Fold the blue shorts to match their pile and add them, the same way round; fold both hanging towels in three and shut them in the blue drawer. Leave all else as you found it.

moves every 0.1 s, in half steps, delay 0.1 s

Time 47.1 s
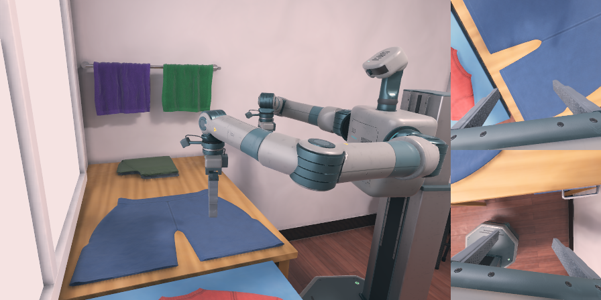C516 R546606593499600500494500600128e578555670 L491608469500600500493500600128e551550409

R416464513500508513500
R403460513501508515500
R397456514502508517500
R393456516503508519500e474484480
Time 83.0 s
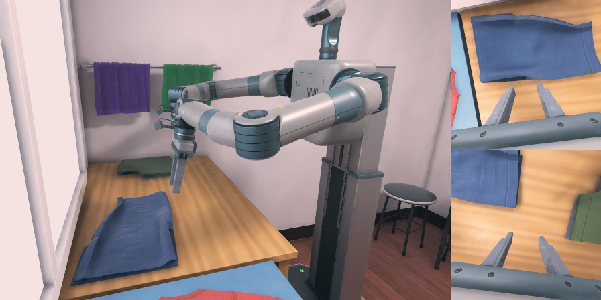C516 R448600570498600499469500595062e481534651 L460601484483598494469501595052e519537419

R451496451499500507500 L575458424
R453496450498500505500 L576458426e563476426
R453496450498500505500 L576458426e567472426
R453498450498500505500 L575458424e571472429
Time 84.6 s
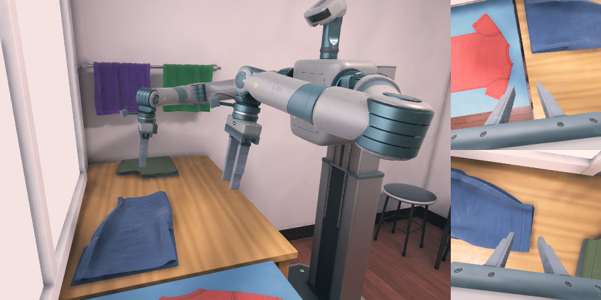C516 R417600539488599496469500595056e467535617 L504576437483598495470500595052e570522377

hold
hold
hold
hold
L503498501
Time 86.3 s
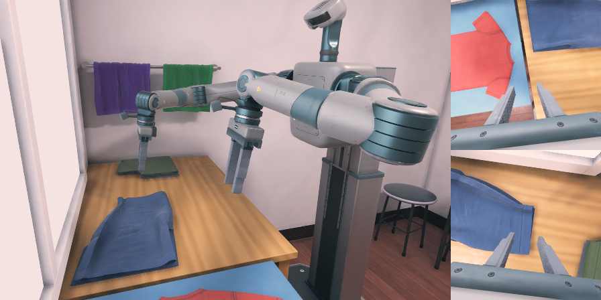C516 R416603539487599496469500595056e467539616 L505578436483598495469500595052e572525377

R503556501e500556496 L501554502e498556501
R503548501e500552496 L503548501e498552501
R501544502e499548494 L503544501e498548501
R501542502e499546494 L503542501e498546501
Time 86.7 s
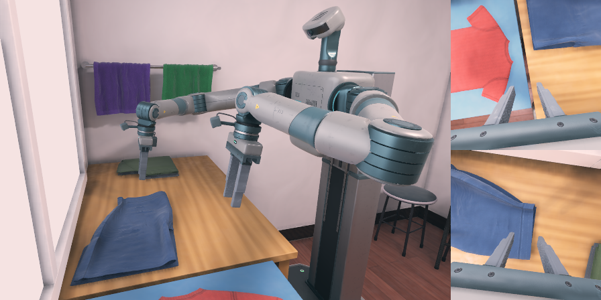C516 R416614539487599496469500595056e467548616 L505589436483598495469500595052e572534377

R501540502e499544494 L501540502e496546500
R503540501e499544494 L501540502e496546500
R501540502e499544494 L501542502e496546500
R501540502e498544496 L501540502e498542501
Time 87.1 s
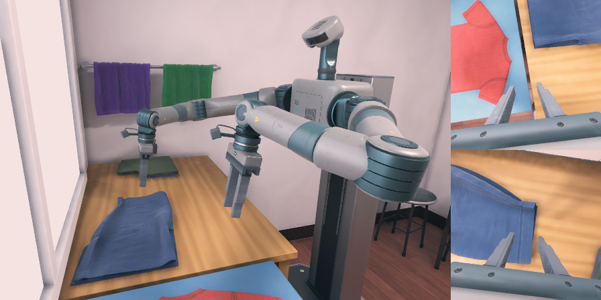C516 R416621539487599496469500595056e467555616 L505596436483598495469500595052e572541377

R501546502e500550496 L501546502e496550500
R503544501e500550496 L501544502e496548500
R503540501e499548494 L503540501e498546501
R503528501e497538495 L503528501e498538501
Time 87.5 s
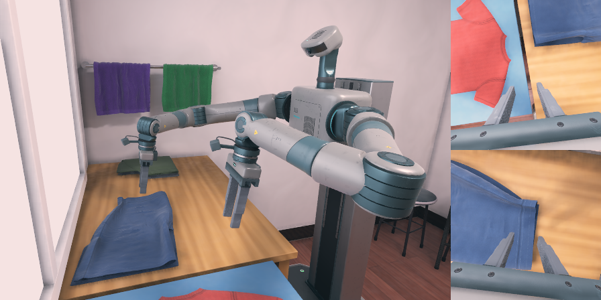C516 R416629539487599496469500595056e467563616 L505604436483598495469500595052e572549377

hold
hold
hold
hold
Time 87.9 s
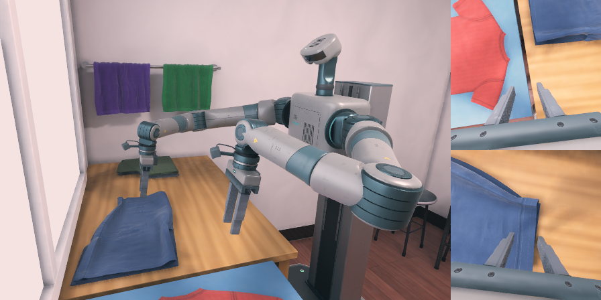C516 R416632539487599496469500595056e467567616 L505608436483598495469500595052e572553377

hold
R502510499503500501500
R504518495
R506526494504500500500
R508526494505500497500
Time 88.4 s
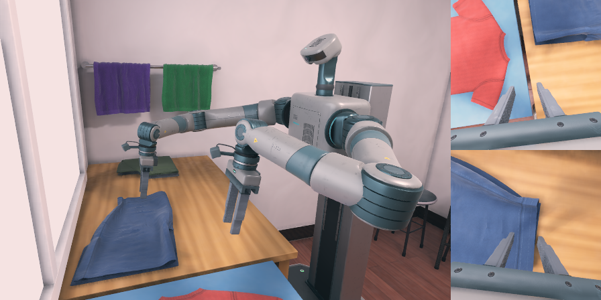C516 R416634539487599497469499595056e467568616 L505608436483598495469500595052e572553377

R508526494505502497500
R506524494
R504518495504500500500
hold
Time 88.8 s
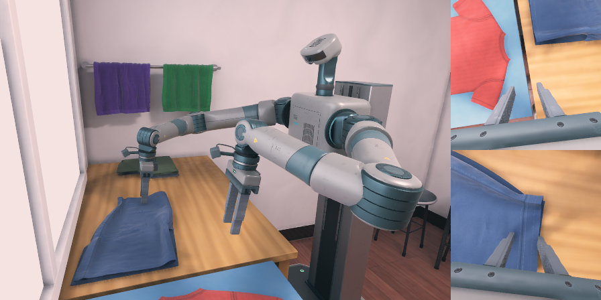C516 R417638538488599500470497595056e467570613 L505608436483598495469500595052e572553377

R502502499500500500497
hold
hold
R501498502500500500500
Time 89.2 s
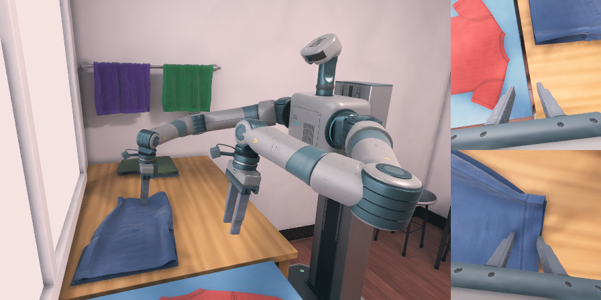C516 R417640537488599501470496595053e466570612 L505608436483598495469500595052e572553377

hold
L501498502
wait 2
R501500502
R501504502
R501506502
R501508502
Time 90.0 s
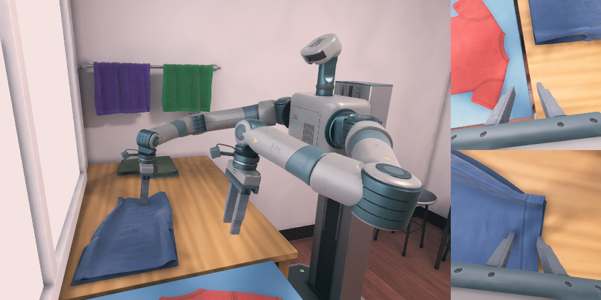C516 R417640537489599500470496595053e466570612 L505608436483598495469500595052e572553377

R501508502
hold
hold
hold
hold
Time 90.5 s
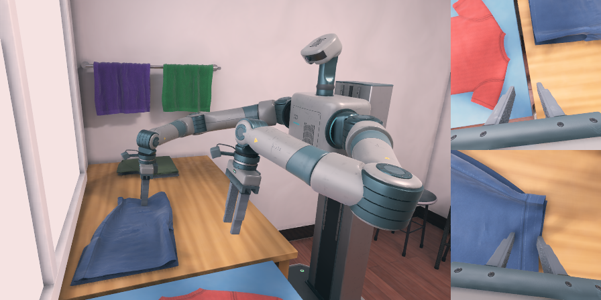C516 R417640537489599500470497595053e467571612 L505608436483598495469500595052e572553377

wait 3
R501506502501500502495
hold
R503506501501500502494
R502506499
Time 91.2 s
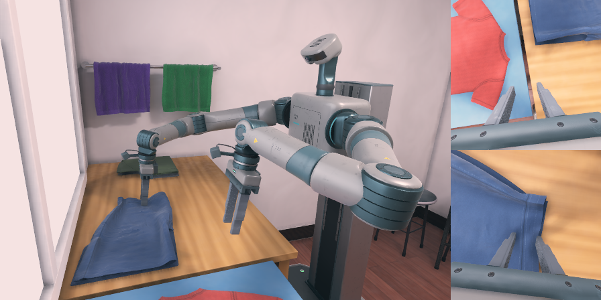C516 R417640537489599500470497595048e467571612 L505608436483598495469500595052e572553377

R504506498502500499495
hold
R504506498502500499494
R504506498
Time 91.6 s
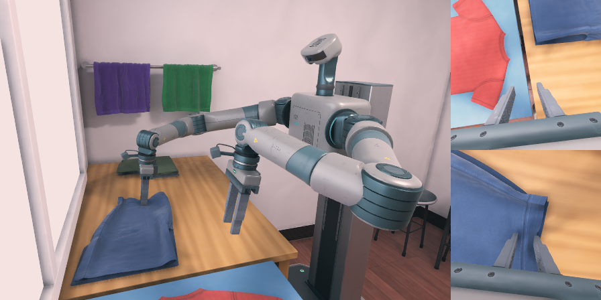C516 R417640536489599500470497595038e466571611 L505608436483598495469500595052e572553377

R504508498501500502494
R504506498
R504506495500500500494
hold
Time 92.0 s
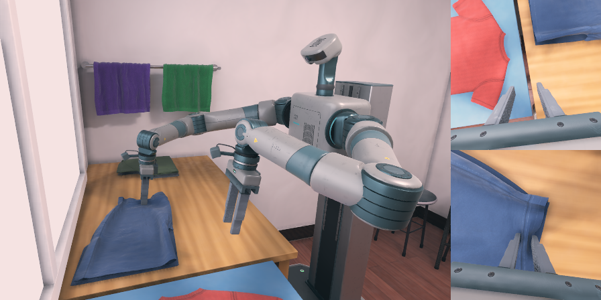C516 R418640536488599501470496595022e466571610 L505608436483598495469500595052e572553377

R504508495500500500493
R504506495
R505506497500500500494
R504506495
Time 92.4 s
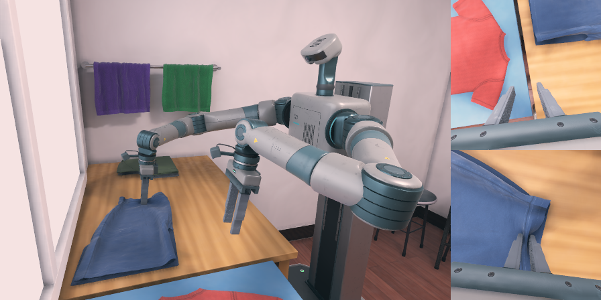C516 R418640535488599501470496595013e466570610 L505608436483598495469500595052e572553377

R504508495499500498494
R506508494
R506508494499500498495
R506508494499500498495
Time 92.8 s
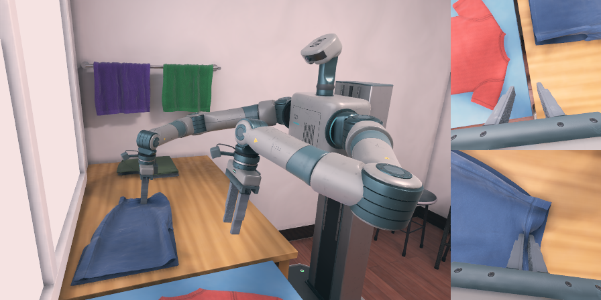C516 R418640535488599501470495595010e466570609 L505608436483598495469500595052e572553377

R506508494499500498495
R507508496
hold
R506508499
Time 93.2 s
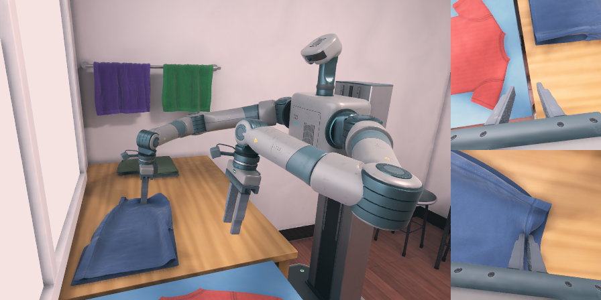C516 R418639534488599501470495595008e466570608 L505608436483598495469500595052e572553377

hold
R504506500
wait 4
R503506505497498499510
R503506510497498499528
R500506513
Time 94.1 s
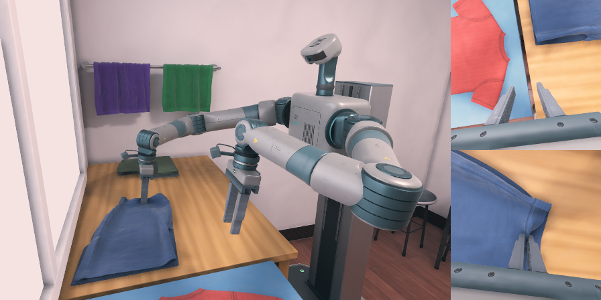C516 R418639534488599501470496595008e466570609 L505608436483598495469500595052e572553377

R499500514497498499518
R498498517
R498496517
R497494515497500499500
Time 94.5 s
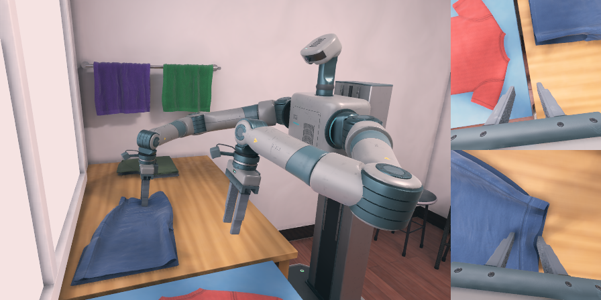C516 R418640536489599499469497595054e466570611 L505608436483598495469500595052e572553377

R498492513496500497504
R499490512494500497500
R499488512493500495500
R499488512493500495500
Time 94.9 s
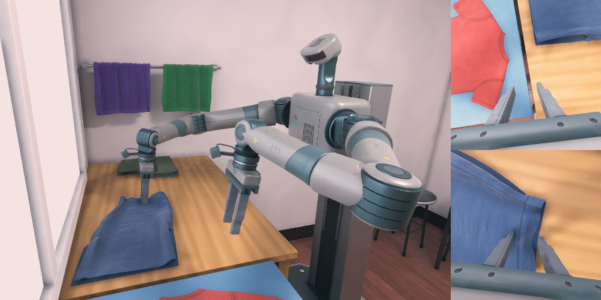C516 R417639538490599498469499595058e467570614 L505608436483598495469500595052e572553377

R498488513493500495504
R498490513493500495500
R499492512493500495500
R498494513493500495500
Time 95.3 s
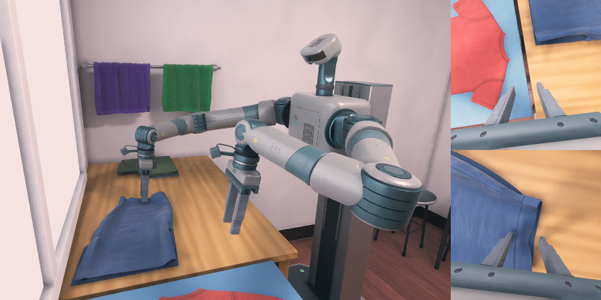C516 R417637540493600493469504595062e467570617 L505608436483598495469500595052e572553377

R498496513493500495500
R498496510
R501498506497500499503
hold
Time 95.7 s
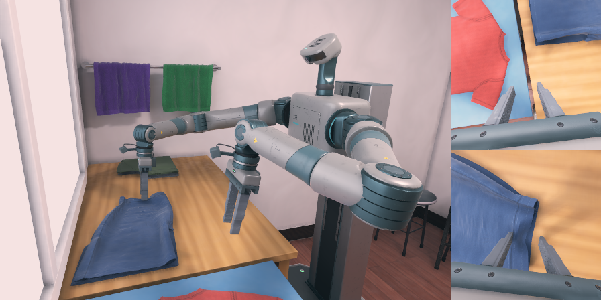C516 R416637542496599490469509595062e468570619 L505608436483598495469500595052e572553377

hold
hold
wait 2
R503504496
R502510492
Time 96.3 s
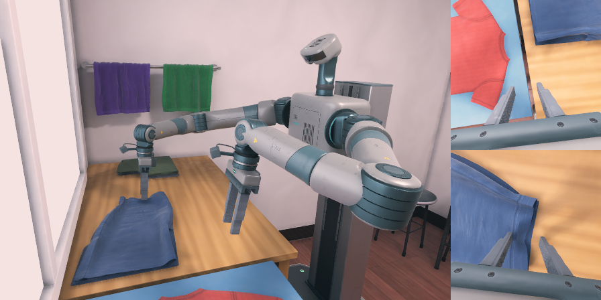C516 R416637542496599489469509595065e468570619 L505608436483598495469500595052e572553377

R503514489
R503514489502500499500
R501510493
R501504497
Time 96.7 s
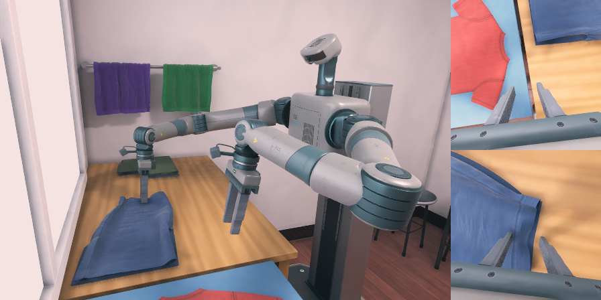C516 R417639540496599489469509595065e468571618 L505608436483598495469500595052e572553377

hold
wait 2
R502502499
R502506499
R502508499
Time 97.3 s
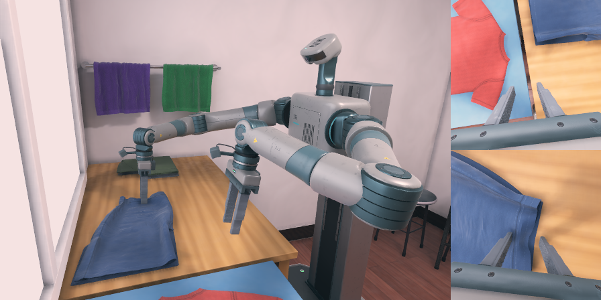C516 R416640540496599490469509595065e468572617 L505608436483598495469500595052e572553377

R501508502
R501508502
hold
hold
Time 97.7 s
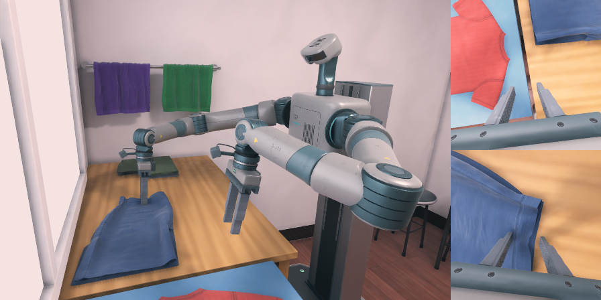C516 R416641540496599490469508595065e468572616 L505608436483598495469500595052e572553377

hold
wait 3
R502508499497500499495
R501508497497500499490
R503508496
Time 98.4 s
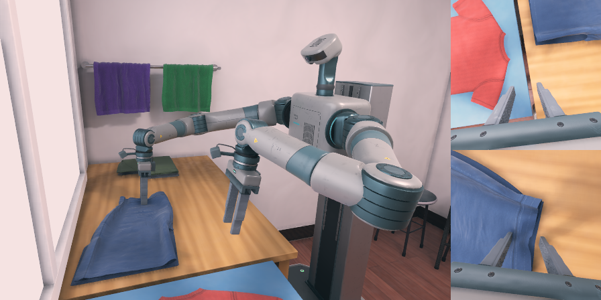C516 R416641540496599491469508595065e468572616 L505608436483598495469500595052e572553377

R505506493497500499495 L501498502
R504506491496500500500
R504506491496500500495
R506506490
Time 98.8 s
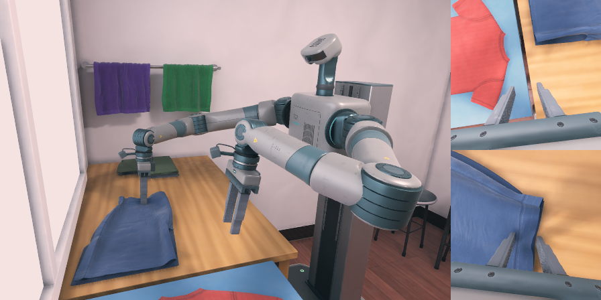C516 R416641540497599490470508595051e468572616 L505608436483598495469500595052e572553377

R505506493495500498494
R506506490
R506506490495500498495
hold
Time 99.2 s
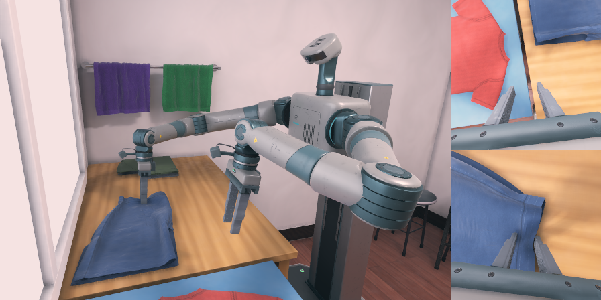C516 R417641539497599489470510595041e468572616 L505608436483598495469500595052e572553377

R506506490495500498495
R506506490493500499500
R504506491493500499495
R506506490492500498500
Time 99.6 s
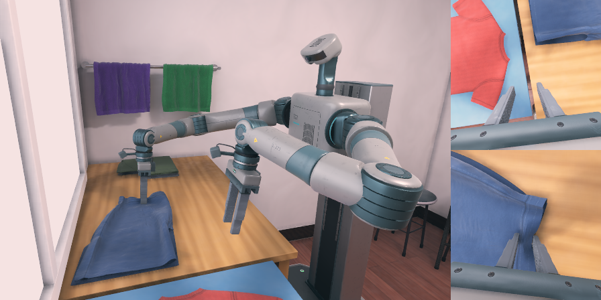C516 R417641538497599487470512595033e468573616 L505608436483598495469500595052e572553377

R505506493494500497495
R506506490492500498500
R505506493492500498495
R506506490490500498500
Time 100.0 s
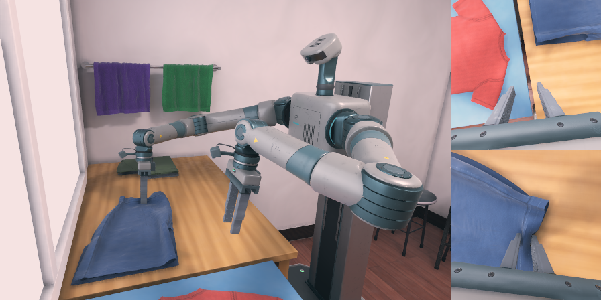C516 R417641537498599484470514594024e468573617 L505608436483598495469500595052e572553377

R505506493492500498494
R506506490489498497500
R505506493491500496494
R505508493
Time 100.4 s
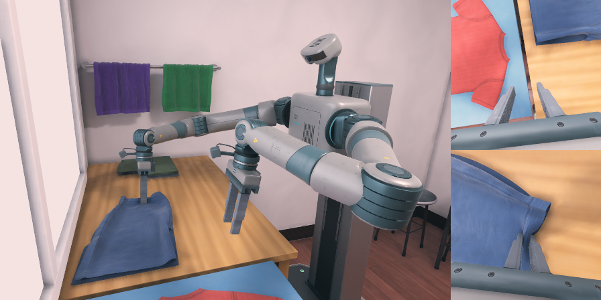C516 R418641536499598479470519593016e469574618 L505608436483598495469500595052e572553377

R504508495497500499494
R504508495497500499494
R504508498498500501495
R504508500500500500495
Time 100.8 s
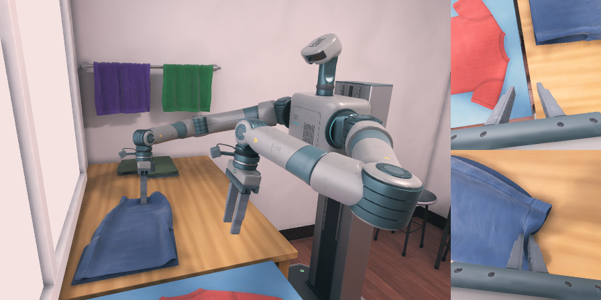C516 R418641535500597477470522593011e469575618 L505608436483598495469500595052e572553377

R504508500500500500495
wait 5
R504496498
R505482497
R506462494
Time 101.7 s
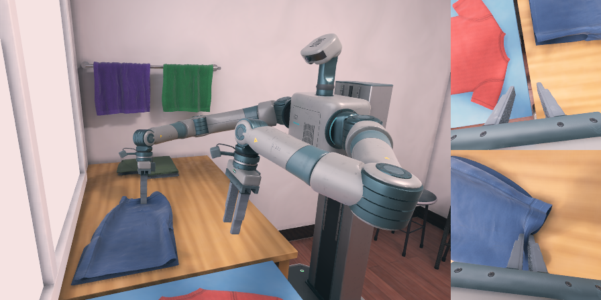C516 R418640534500597476470523593010e469575619 L505608436483598495469500595052e572553377

R507440492
R510426485501500502500
R513422477502500504500
R514422470501500506500
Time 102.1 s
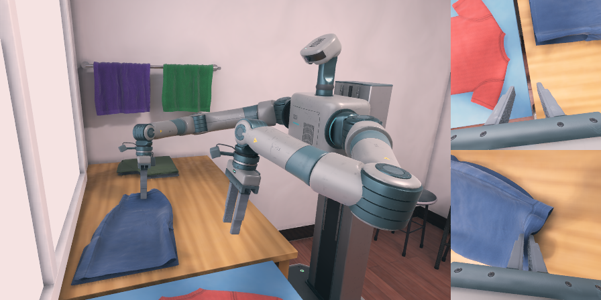C516 R419633533500597476470522593010e468571618 L505608436483598495469500595052e572553377

R514422466501500506500
R515426460501500506500
R519430454503500505500
R520434449504502507500
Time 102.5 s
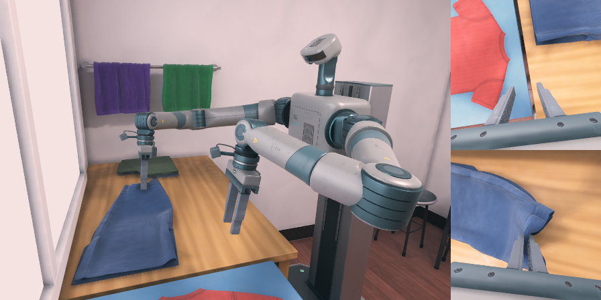C516 R421620527497597477470521593010e466565615 L505608436483598495469500595052e572553377

R521438446504502507500
R524444442504502507500
R526452439504500507500
R525456437
